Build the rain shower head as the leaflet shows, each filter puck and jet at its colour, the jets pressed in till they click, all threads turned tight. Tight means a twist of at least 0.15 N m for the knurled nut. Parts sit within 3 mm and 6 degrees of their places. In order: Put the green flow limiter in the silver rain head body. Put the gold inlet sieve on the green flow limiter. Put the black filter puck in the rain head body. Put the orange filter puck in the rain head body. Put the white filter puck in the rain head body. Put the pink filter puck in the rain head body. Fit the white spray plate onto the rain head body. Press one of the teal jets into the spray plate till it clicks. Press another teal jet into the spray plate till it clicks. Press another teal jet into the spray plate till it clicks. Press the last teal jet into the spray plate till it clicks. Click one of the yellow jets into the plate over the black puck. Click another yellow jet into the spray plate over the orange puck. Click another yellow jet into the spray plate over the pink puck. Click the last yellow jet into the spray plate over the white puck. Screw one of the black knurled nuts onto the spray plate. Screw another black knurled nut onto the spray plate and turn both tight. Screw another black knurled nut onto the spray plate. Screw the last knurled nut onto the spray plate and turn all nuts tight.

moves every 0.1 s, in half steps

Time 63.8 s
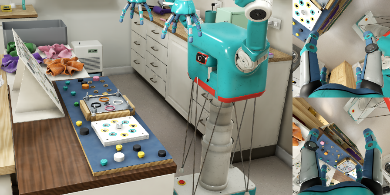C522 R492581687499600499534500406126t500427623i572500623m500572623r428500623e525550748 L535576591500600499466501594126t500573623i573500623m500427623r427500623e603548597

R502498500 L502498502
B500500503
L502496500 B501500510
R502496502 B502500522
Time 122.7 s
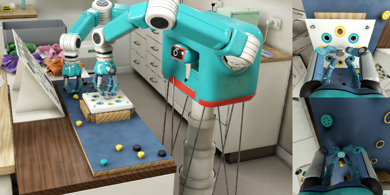C522 R426648632500600500588500453015t500486622i514500622m500515622r485500622e452575697 L465633593500600500458500409033t500523623i523500623m500476623r477500623e515547551

R541456478500510500500t500517490i476500485m500476485r524500485 L507476449t500499500i500500501m500500501r501500500
R561454463500514500500i477500486r523500486 L507486422500500502500t500496499i494500498m500506498r506500498
R574454455500514500500 L509496408t500501501i501500501m500499501r498500501
R580456452500514500500e504468471 L510500404t500501501
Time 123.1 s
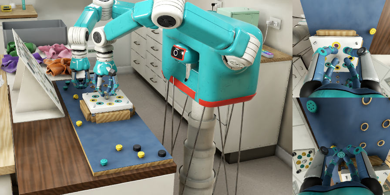C522 R438639625500600500584500445015t500487622i514500622m500515622r486500622e453570694 L466630578499600500459500409026t500520622i519500622m500480622r481500622e520544540

R584458452500514500500t500516491i478500487m500477487r522500487e506464461 L510502402
R586462451502514500500 L508502402
R586470451502514500500i479500487m500478487 L510504400
R582476452500514500500t500515491i479500488r521500488 L508504402
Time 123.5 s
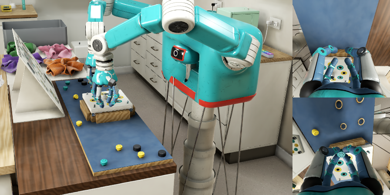C522 R456631614500600500577500437015t500487622i514500622m500515622r486500622e455563685 L468631556500600500458500409030t500522623i521500623m500478623r478500623e526545526

R580486454498514500500t500514492i480500489m500480488r520500489 L508506404
R567494462500514500500i481500489r519500489 L510508402
R551500473500514500500i482500489m500481489 L510508402
R530500484t500513493i482500490r518500490 L508508402500502500500
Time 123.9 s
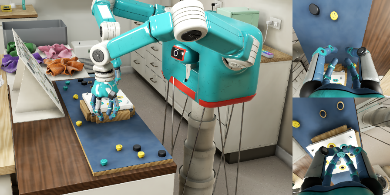C522 R470630606500600500570501429015t500486622i514500622m500515622r486500622e456562675 L470634535500600500458500409030t500522623i521500623m500478623r478500623e533548515

R513498494500504498500i483500490m500482490 L508508402e525516464
R504498499r517500490 L508510402
Ri484500491r517500491 L508512404
Rt500512494m500483491 L509514406
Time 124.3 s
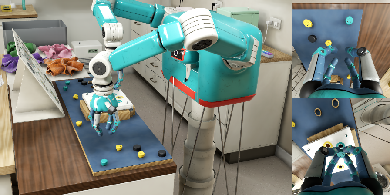C522 R472630605501600500569500428015t500486622i514500622m500515622r485500622e456562674 L472636514500600500457500409030t500522623i521500623m500478623r478500623e538553508

Rr516500491 L508514412
L506512428
Rt500511494i485500492m500484492r515500492 L506512447
Ri486500492m500485492 L504508469
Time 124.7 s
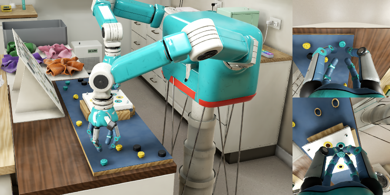C522 R472630605501600500569500428015t500486623i514500622m500515622r485500622e456562674 L473640498500600500457500410030t500522623i521500623m500478623r478500623e540559503

Ri487500493r514500493
Rm500486492
Rt500510495m500486493r513500493
L502496502
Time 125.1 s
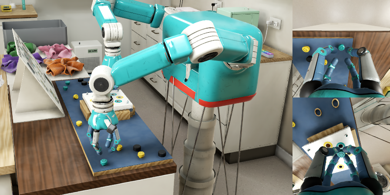C522 R472630605501600500569500428016t500486623i514500622m500515622r485500622e456562674 L473640496500600500457500410030t500522623i521500623m500478623r478500623e540559503

R500508502
R500522502
R502528502 L500516502
R502524502t500509495i489500494m500487494r512500494 L500542502
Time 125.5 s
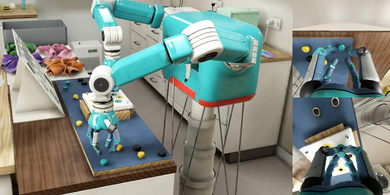C522 R472634605501600500569500428016t500486623i514500622m500515622r485500622e456564674 L473642496500600500457500410030t500522623i521500623m500478623r478500623e540560503

R502516500t500504498i495500498m500494498r506500498 L502550500
R500508500t500499500i501500500m500501500r499500500e501498496 L502538500t500498500i498500500m500501500r501500500
Rt500498500i501500500m500502500r498500500e502494498 L502522502t500494500i495500500m500505500r504500500
Rt500497500i503500500m500503500r497500500 L502510502
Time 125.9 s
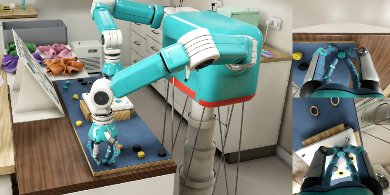C522 R471637605501600500569500428019t500484623i516500623m500517623r483500623e456565673 L473651496500600500457500410026t500520623i520500623m500480623r479500623e538565503

R502488502t500496500i503500500m500503500r497500500 Lt500495500i495500500m500505500r505500500
R502476502t500499500i500500501m500499500r500500501 L500498500t500498499i498500499m500502499r502500499
R502476500t500505500i496500500m500495500r504500500 L500488502t500491495i487500494m500513494r512500494
R502484500t500505500i496500500m500495500 L503476504t500485492i479500488m500521488r520500489
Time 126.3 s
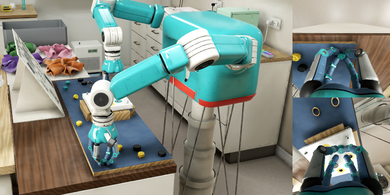C522 R471634605501600500569500428021t500483623i517500623m500517623r483500623e456563674 L473651496500600500457500410017t500515622i515500622m500484622r484500622e538565503

R502494500t500505500i495500500m500495500r505500500 L499466522500496502500t500482490i475500484m500526484r525500485
R502500500t500502499i497500499m500496499r504500499 L495466549500492500500t500480488i473500481m500528481r526500482
R502512500t500515492i478500487m500478487r522500487 L490468574500490500500t500482488i474500482m500527482r525500483
R502520502t500501499i498500499m500498499r502500499 L489470591500490500500t500483489i475500483m500525483r524500485e480464531
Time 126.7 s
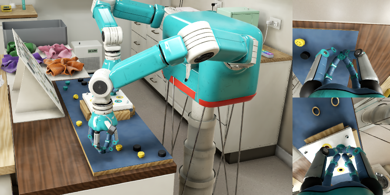C522 R472635605501600500569500428004t500491621i508500620m500508621r492500620e456564673 L471645506500600500462500408014t500513622i514500622m500485622r486500621e537559505

R502520502t500507496i489500494m500490494r510500494 L488472597500490500500t500483490i476500484m500525484r523500486
R502514502t500500501i498500500m500498500r502500500 L488472599500488498500
R502510502t500499501i499500500m500499500r501500500 L488474597500488500500
R502498502t500496503i503500502m500503502r497500502 L488476597500490500500
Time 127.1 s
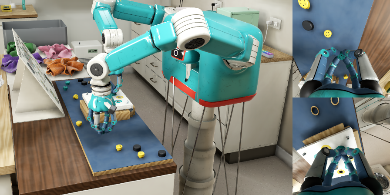C522 R471636605500600500569500427001t500493620i507500620m500507620r493500620e456565673 L469640524500600500469500405014t500513622i514500622m500485622r485500621e532552513

R502486502500500500500t500494503i506500503m500506503r494500503 L488478599500490500500t500484490i477500485m500524485r522500486
R500472502t500494502i506500502m500506502r494500502 L488478599500490500500
R484470518500498500500t500487501i513500501m500513501r487500501 L488478601502490500500t500484491r522500487
R464478542500494500500i512500501m500512501r488500501 L488480599502488500500
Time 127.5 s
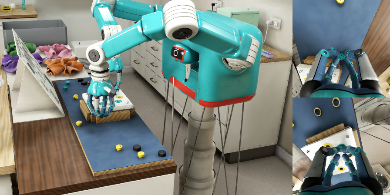C522 R470632606500600500569500428017t500484623i514500623m500515623r485500623e456563675 L465635548500600500477500403015t500513622i514500622m500485622r485500621e526548524

R442488563500492500500e492494570 L486482599500488500500
R432496572500492500500e493500578 L486484599500490500500i478500486m500523486
R428500577500494500500i502500500m500502500e497502579 L489486594500490500500
R426500577500494500500 L490490588500490500500t500485491m500522486r521500488
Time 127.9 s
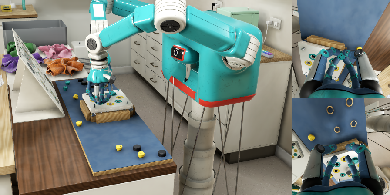C522 R456631621500600500573500432034t500477623i523500623m500523623r477500623e454563692 L462632568500600500485500401015t500513622i514500622m500485622r485500621e519546537

R428502577500492500500 L493494576500490500500
R427504579500492500500 L494498557500490500500i479500487m500522487r520500488
R426506577500494500500 L497500533500492500500
R426508577500494502500t500502500i498500500m500498500r502500500e510508553 L500498514
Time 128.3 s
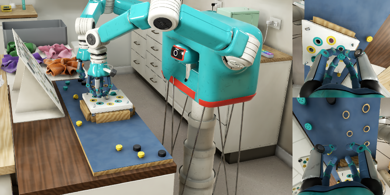C522 R440633637501600500576499436034t500477623i524500623m500524623r476500623e456565707 L460632581500600500492500400015t500513622i514500622m500485622r485500622e516547546

R428510577500492502500t500504499i494500498m500494498r506500498e511506547
R428512577500492500500t500501500i499500500m500499500r502500500
R432512572500494500500
R435514570500494500500i501500501m500501501 Lm500521487
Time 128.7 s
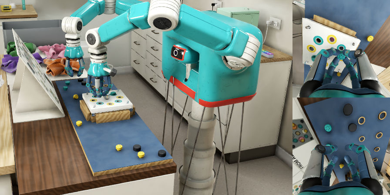C522 R424636653501600500580499440030t500479623i521500623m500521623r479500623e458568716 L460632582500600500493500400015t500513622i514500622m500485622r485500622e516547547

R448514558500494502500
R460514544500492502500
R477508525 L502498500
hold
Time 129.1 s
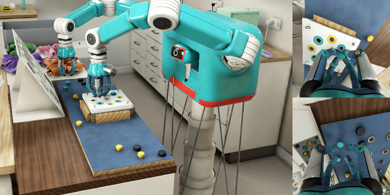C522 R414639663500600500583500444030t500478623i522500623m500522623r479500623e458571719 L460632581500600500492500400015t500513622i514500622m500485622r485500622e516547546

hold
R502496500 L502512500
L502526500
L502530500
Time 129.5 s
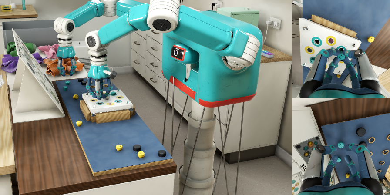C522 R414639663500600500583500444030t500478623i522500623m500522623r479500623e458571719 L460635581500600500492500400015t500513622i514500622m500485622r485500622e515549546

R502502500 L502522502t500489494i484500491m500517491r516500492
R502524500 L502512502t500496498i494500497m500506497r506500497
R502546502e495518495 L502506502t500501500i501500500m500499500r499500500
R502548502e495516493 Lt500502500i502500500m500498500r498500500
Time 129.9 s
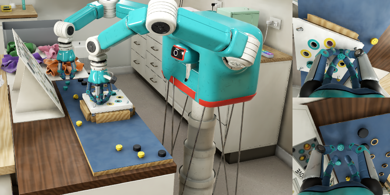C522 R414644663500600500583500444030t500478623i522500623m500522623r479500623e458573718 L460639581500600500492500400017t500515623i515500622m500484622r484500622e514551547

R502532500t500504500i495500500m500495500r505500500 L502496500t500503500i503500500m500497500r497500500
R504518499t500505500i494500500m500494500 L502482500t500503500i503500500m500497500r496500500
R502508500500500500500t500505500i494500500m500494500r506500500 L502472502t500497501i497500501m500503501r502500501
Rt500501500i497500499m500497499r503500499 L502476502i497500501
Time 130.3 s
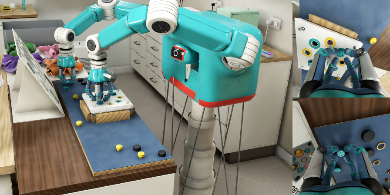C522 R414650663500600500583500444021t500483623i517500624m500517624r483500624e457575717 L460637581499600500492500400022t500517623i517500623m500482623r481500622e515550546

R502496502t500509496i486500493m500486493r514500493 Lt500495500i496500500
R502484502t500517491i475500485m500476485r525500485 L500498500t500496500i495500500m500506500r505500500
R504470497t500520488i471500480m500472481r529500480 L500504502r505500500
R517464475500502500500i473500481m500474482r527500481 L502514502t500488494i483500491m500518490r517500491
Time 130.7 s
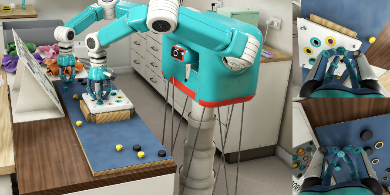C522 R414647663500600500583500444015t500485622i514500622m500513622r486500622e457574718 L460636581500600500492500400010t500511623i512500623m500487624r486500623e515549547

R531466451500506500500t500517490i474500483m500476484r526500483 L502520500t500500499i499500500m500501500r502500500
R544466429500508500500t500516490i475500484m500476485r525500484 L502518500t500503501m500497501
R549466420500508500500e490482459 L502516500t500506502i507500503m500493503r494500503
R551470416500506500500m500477485e489482451 L502508500i508500503m500492503r493500503
